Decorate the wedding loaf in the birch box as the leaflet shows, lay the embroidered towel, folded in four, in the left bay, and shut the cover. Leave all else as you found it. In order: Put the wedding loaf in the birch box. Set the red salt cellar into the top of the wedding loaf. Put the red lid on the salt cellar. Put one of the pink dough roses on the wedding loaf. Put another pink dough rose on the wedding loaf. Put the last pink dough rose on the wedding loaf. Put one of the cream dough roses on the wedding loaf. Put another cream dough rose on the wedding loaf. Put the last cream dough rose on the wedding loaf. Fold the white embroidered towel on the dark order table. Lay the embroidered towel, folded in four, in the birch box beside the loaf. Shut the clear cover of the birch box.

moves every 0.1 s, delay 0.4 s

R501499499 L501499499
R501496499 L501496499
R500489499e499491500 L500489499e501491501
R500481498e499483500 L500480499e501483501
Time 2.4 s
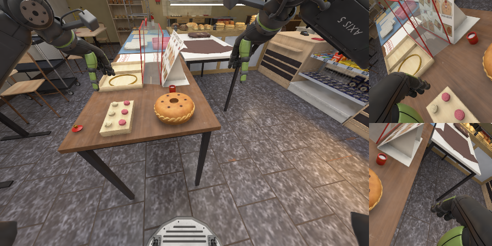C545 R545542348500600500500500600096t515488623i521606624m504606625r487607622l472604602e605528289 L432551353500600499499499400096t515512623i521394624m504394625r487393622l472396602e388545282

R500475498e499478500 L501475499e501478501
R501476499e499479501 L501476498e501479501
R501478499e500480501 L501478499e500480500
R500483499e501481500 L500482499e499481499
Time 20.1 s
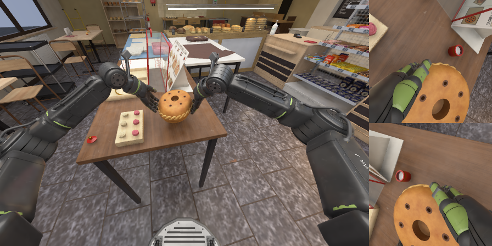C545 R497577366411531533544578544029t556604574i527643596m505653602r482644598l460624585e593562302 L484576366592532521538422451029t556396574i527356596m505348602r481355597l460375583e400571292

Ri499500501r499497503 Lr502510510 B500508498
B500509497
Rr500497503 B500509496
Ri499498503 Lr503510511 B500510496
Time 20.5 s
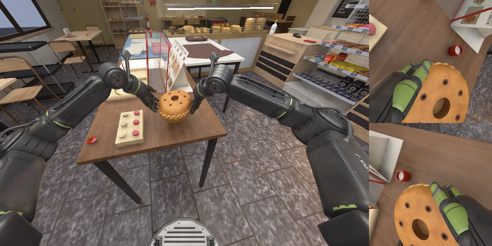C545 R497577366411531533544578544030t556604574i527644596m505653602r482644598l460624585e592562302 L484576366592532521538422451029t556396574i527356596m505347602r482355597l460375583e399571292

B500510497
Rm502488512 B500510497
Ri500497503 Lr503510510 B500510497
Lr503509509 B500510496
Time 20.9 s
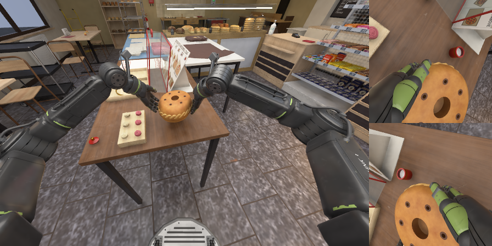C545 R497577366411531533544578544030t556604574i526644596m505654601r482644598l460624585e592562302 L484576366592532521538422451029t556396574i527356596m505347602r482355597l460375583e400571292

B500509497
Ri500498502m502488512 Lm501508509 B500508497
Lr503510509 B500507498
Rm502487512r500498503 B500506498
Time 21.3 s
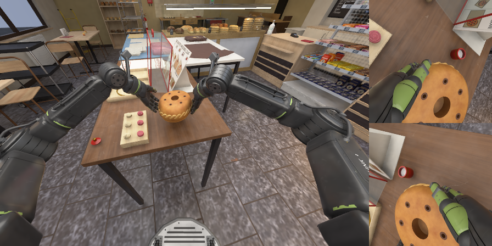C545 R497577366411531533544578544030t556604574i526644597m505654601r482644598l460624585e592562302 L484576366592532521538421451029t556396574i527356596m505347602r482355597l460375583e400571292

Lr503511510 B500504499
Rm501487512
Ri499498502 Lr503511511 B500501500
Rm501488512r500497503 Lm500509509
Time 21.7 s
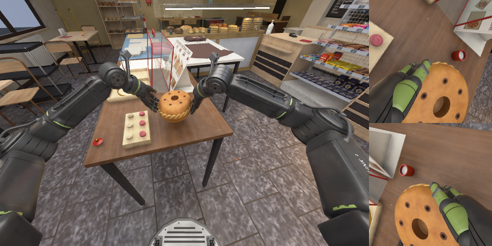C545 R497577366411531533544578544030t556604574i527643597m505654602r482644598l460624585e592562302 L485576366593532521538421451030t556396574i527356596m505346602r482355597l460375583e400571292

B500502499
B500504498
Rr501498501 Lm501508508 B500506498
B500507498
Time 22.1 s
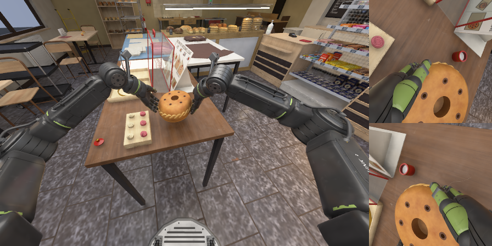C545 R497577366411531533544578544029t556604574i527643597m505653602r482645598l460624585e592562302 L484576366592532521538422451030t556396574i527356596m505346602r482355597l460375583e400571292

Rr501499501 Lr504511511 B500508498
B500508497
B500509496
Rr501498502 B501510496
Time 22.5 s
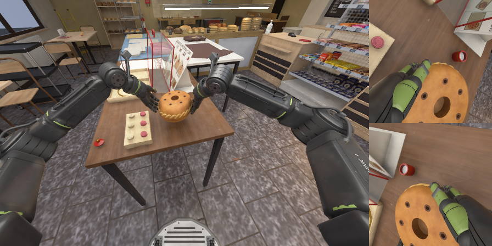C545 R497577366411531533544578544030t556604574i527644596m505654602r482644598l460624585e592562302 L484576366592532521538422451030t556396574i527356596m504347602r482355597l460375583e400571292

Ri500498503m501487513 B501511497
Rr501499502 Lm501508507 B500510497
Rr501498502 B500510497
Rr501499502 B500510496
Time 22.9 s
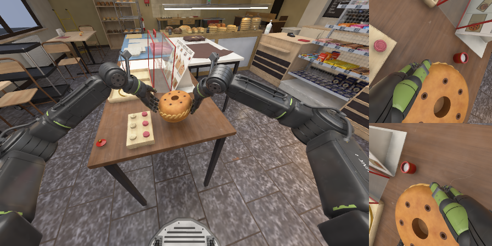C545 R497577366411531533544578544030t556604574i527644596m505654601r482645598l460624585e592562302 L485576366592532521538421451030t556396574i527356596m504347602r482355597l460375583e400571292

Rm500486513r501498502 Lm500509508 B500509497
Ri499498502 Lm500507508 B500508497
Rr501499501 B500508498
Rr501499501 B500507498
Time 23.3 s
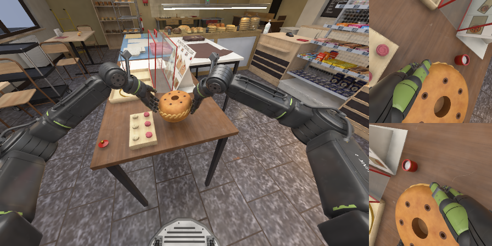C545 R497577366411531533544578544030t556604574i527644596m505654601r482645597l460624585e592562302 L485577366593532521538421451029t556396574i527356596m505347602r482355597l460375583e400571292

Ri499497503 Lm500508508r504511511 B500505498
B500503498
hold
hold
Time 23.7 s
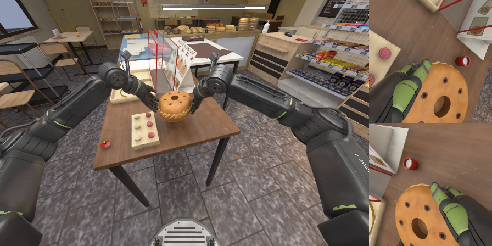C545 R497577366411531533544578545029t556604574i527644597m505653602r482644598l460624585e592562302 L484576366592532521538421451029t556396574i527356596m505347602r482355597l460375583e400571292

B500501500
B500503499
B500505499
B500506498
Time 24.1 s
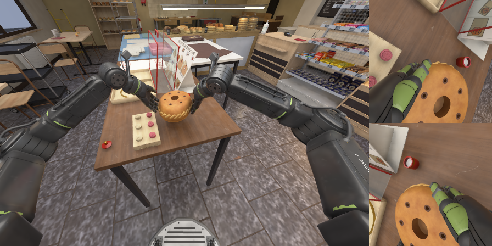C545 R497577366411531533544578544029t556604574i527643597m504653602r482644598l460624585e593562302 L485577366592532521538421451029t556396574i527356596m504347602r482355597l460375583e400571292

B500507498
Rr501500500 B500508497
Lm500507508 B500509497
Ri500498503m501488513 B500510497
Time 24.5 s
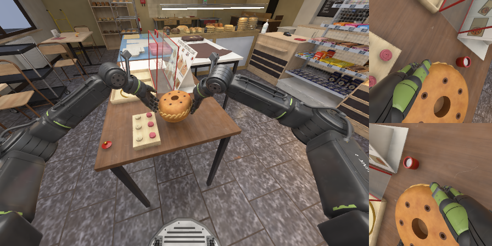C545 R497577366411531533544578544029t556604574i527643597m504653602r482644598l460624585e592562302 L484576366592532521538421451029t556396574i527356596m504347602r482355597l460375583e399571292

B500510497
Rm501487513 Lm500507507 B500510496
Ri500498502m501487513 Lm500506507 B500510496
Rm501486514 B500510497
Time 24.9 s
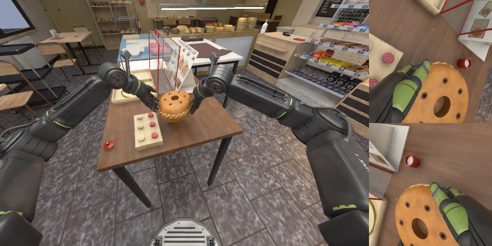C545 R497577366411531533544578544029t556604574i527643597m504653602r482645598l460624585e592562302 L484576366592532521538421451030t556396574i527356596m504347602r482355597l460375583e400571292

Rm501488512 B500510497
Ri500498503 Lm500507507 B500509497
Rm501488512 Lm500508508r504512511 B500508497
Ri499498502r500499501 Lm501507507 B500507498
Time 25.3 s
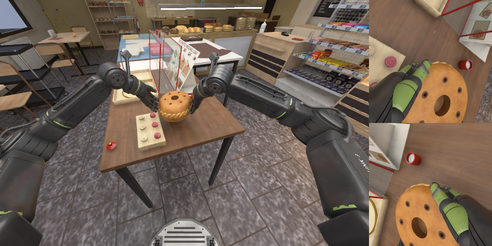C545 R497577366411531533544578544030t556604574i527644597m504654601r483645597l460624585e592562302 L485576366593532521538421451030t555396574i527356596m504346602r482355597l460375583e400571292

Ri499495505 Lm501506506 B500506498
Ri499494506m501487513 Lm501507506 B500505498
Ri499498501m501487512
Ri500499499m501487512
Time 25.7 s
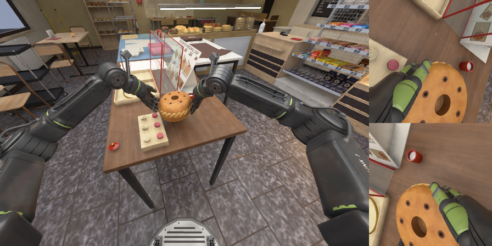C545 R497577366411531533543578544030t556604574i527644597m504655601r483645597l460624585e592562302 L485576366593531521538421451030t555396574i527356596m504346602r482355598l460375583e400571292

Rm501487511 Lm501508508r505511511 B500501500
Lm501509508 B500502499
Ri499498501 B501503499
Ri499501499m501486513r500500501 Lm500509508 B501505498
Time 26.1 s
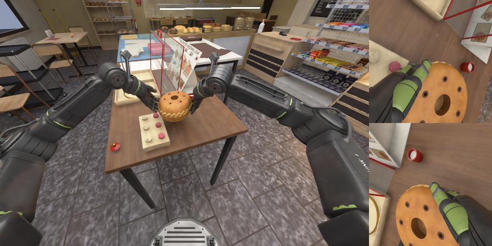C545 R497577366411531533544578544028t556604574i527641600m504653603r483644598l460624585e593562302 L485577366593532521538421451030t555396574i527356596m504347601r482355597l460375583e401571292

Ri499501499m501487513 Lm500507508 B500507498
Ri500501499r500499501 Lm500507507 B500508497
Rm501485514r500499500 Lm499507508r504510510 B500508497
Rm501485514 B500509497
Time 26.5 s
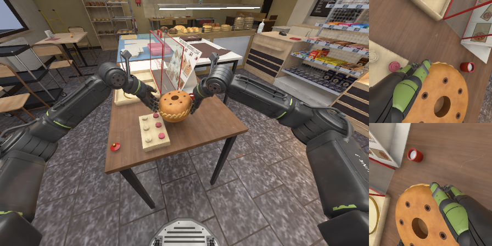C545 R497577366411531533543578545029t556604574i527643596m504653601r483645597l460624585e592562302 L485576366593532521538421451029t555396574i527356596m505348602r483356598l460375583e400571292

Ri500499503r500498502 B500510497
Rm501486514r500499500 Lm499507507 B500511497
Ri500499502r500499501 B500510497
Rm502486513r500500499 B500510496
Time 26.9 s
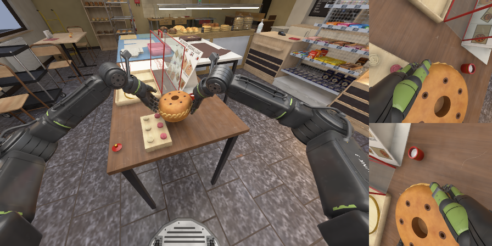C545 R497577366411531533544578544030t556604574i527644594m504653601r482646596l460624585e592562302 L484576366593532521538421451029t555396574i527356596m505347602r483355597l460375583e400571292

Rm502487512r500499500 Lm499507508 B500510496
Rr500500499 Lr503512511 B500509497
Rr500500498 B500508498
Rm503488512r500500498 Lr503512512 B500507498
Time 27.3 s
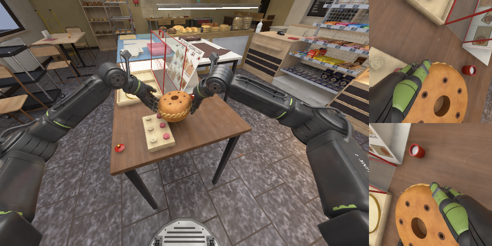C545 R497577366411531533544578544029t556604574i527644597m504653603r482645598l460624585e592562302 L484576366592532521538422451030t555396574i527356596m505347602r483354597l460375583e400571292

Rr500501497 Lm499507507 B500506498
Rm503488511r500501496 Lr504512512 B500505498
Rm503488511r500502495
Rr499503494 Lm499507507 B500501499
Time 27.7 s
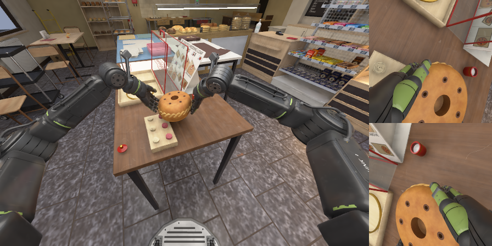C545 R497577366411531533544578544029t556604574i527644597m504652603r482645598l460624585e592562302 L484576366592532521538422451030t555396574i527356596m505346602r483354597l460375583e400571292

Rr499500500 Lr504512511 B500501500
Rm502486514r500499502 B500502499
Ri499498502r500498504 B500503499
Ri499498503r501499503 Lm500506507 B500505498
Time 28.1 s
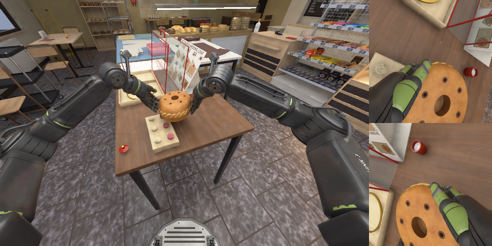C545 R497577366411531533543578544030t556604574i527644596m505654601r483645596l460624585e593562302 L485576366593531521538421451029t555396574i527356596m504347602r482355597l460375583e401571292

Ri499497503m501485515r500499502 B500507498
Rm501484515 B500508498
Ri499498502 Lm501506507r505511511 B500508497
Ri499497503 Lm501507507 B500509497
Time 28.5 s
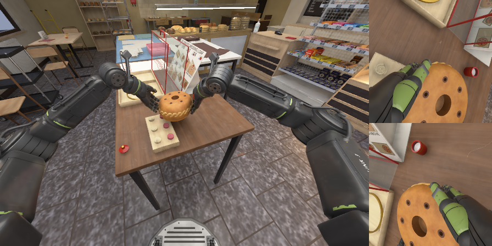C545 R497577366411531533543578545031t556604574i527645595m505655600r482646595l460624585e592562302 L485576366593532521538421451029t555396574i527356596m503347602r482356598l460375583e400571292

Lm501508508 B500510496
Lm501509509 B500510497
Ri499497504 Lm501506506 B500510496
Ri499498503m502485514 B500510497
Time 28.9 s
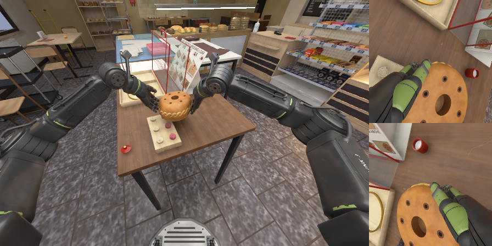C545 R497577366411531533543578544030t556604574i527644596m505653602r482645597l460624585e592562302 L485577366593532521538421451030t555396574i527356596m504346602r482355597l460375583e400571292

Ri498497504 Lm500506505 B500510497
B501510497
Lr505512511 B501509497
B500507497
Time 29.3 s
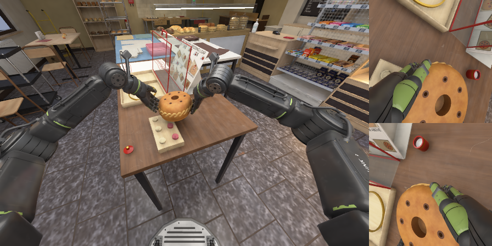C545 R497577366411531533544578544030t556604574i527644596m504653602r482645597l460624585e592562302 L485577366592532521538421451029t555396574i527356596m504347602r482355598l460375583e400571292

B500505498
B500504498
Lm500505506 B500503499
hold
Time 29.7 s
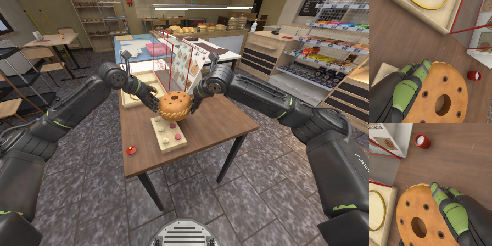C545 R497577366411531533544578545029t556604574i527643597m504653602r482645597l460624585e592562302 L485576366593532521538421451029t555396574i527356596m504347601r482355597l460375583e400571292

Lm500506507 B500501500
Ri499497503 B500502500
B500504499
Lm501507507 B500505498
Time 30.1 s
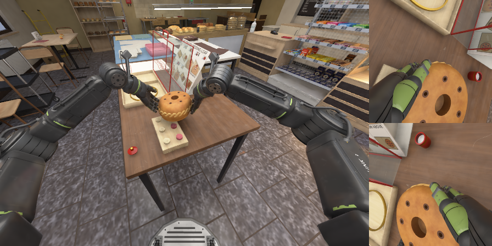C545 R497577366411531533544578545029t556604574i527643597m504653602r482645597l460624585e592562302 L485576366593532521538421451029t555396574i527356596m504347601r482355597l460375583e400571292

B500506497
B500508497
B500509497
Ri498498503 Lm500507508 B500509497
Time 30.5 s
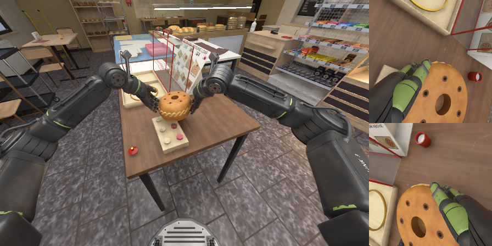C545 R497577366411531533543578544029t556604574i527643597m504653602r482645597l460624585e592562302 L484576366592532521538421451030t555396574i527356596m504346602r482355597l460375583e400571292

B500510497
B500510497
Ri499499501 Lm500507507 B500510497
Ri499498502m502486514 Lm500506507 B500510497
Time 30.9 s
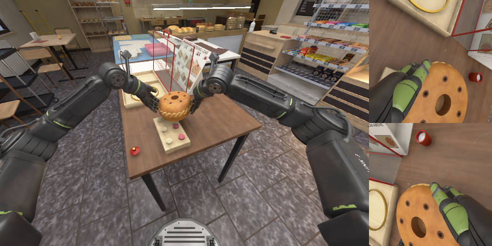C545 R497577366411531533544578544029t556604574i527643597m504653602r482645597l460624585e592562302 L484576366592532521538421451029t555396574i527356596m505347602r483355597l460375583e400571292

Lr505512512 B500510496
B500509496
Ri498497503 Lm500509509r505512512 B500508497
B500507498
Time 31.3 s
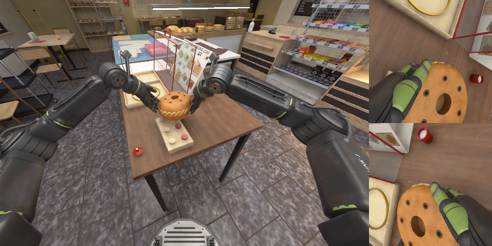C545 R497577366411531533544578544030t556604574i527644597m504653602r482645597l460624585e592562302 L485577366593532521538421451030t555396574i527356596m505347602r483355597l460375583e400571292

B500505499
Ri498497503 Lm500507506 B500504499
Lm500505505r504511511
Ri498497503 Lm500506505
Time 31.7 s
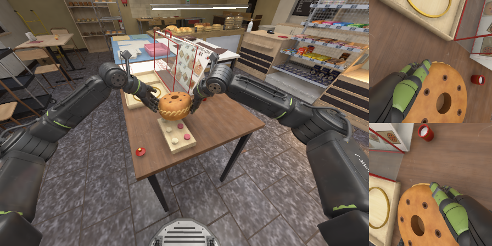C545 R497577366411531533544578544030t556604574i527644596m504654602r482645597l460624585e592562302 L485576366593532521538421451030t555396574i527356596m504346602r483355597l460375583e400571292

Ri498497503 Lr504511511 B500501499
Ri498497503m502487513 Lr504511510 B500503499
Ri498496504m502487512 B500504499
Ri498497503m502488512 Lm500505506 B500505498
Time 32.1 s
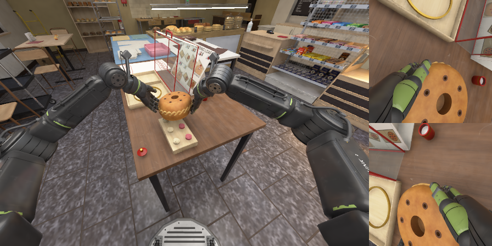C545 R497577366411531533544578544029t556604574i527643597m504653602r482645597l460624585e592562302 L485577366593532521538421451029t555396574i527356596m505347602r483355598l460375583e400571292

Rm503486513 Lr505512511 B500507497
Ri498498503m503488511 Lm500506507r505512512 B501509497
Lm500507508 B501509497
R493495497 B500509497
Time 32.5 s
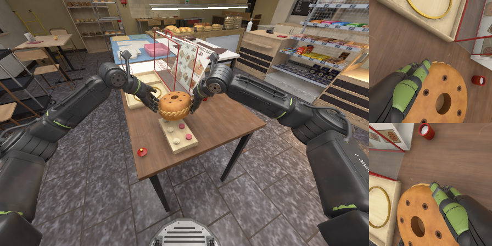C545 R497577366411531533543578545029t556604574i527643597m504653602r482645597l460624585e592562302 L485576366593532521538421451029t555396574i527356596m504347601r482355597l460375583e400571292

B500510497
B500511497
Lr505512512 B500511496
B500510496
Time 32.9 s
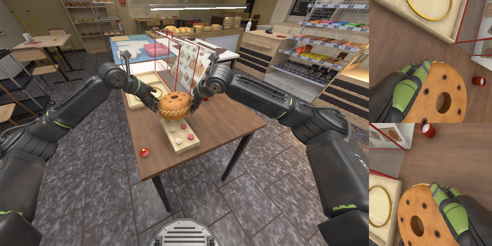C545 R497576366411531533543578545029t556604574i527643597m504653602r482645597l460624585e592562302 L485576366593532521538421451030t555396574i527356596m504346601r482355597l460375583e400571292

B500509497
Rm504487512 Lm500507507 B500508497
B500508497
Ri497497504 B500507498
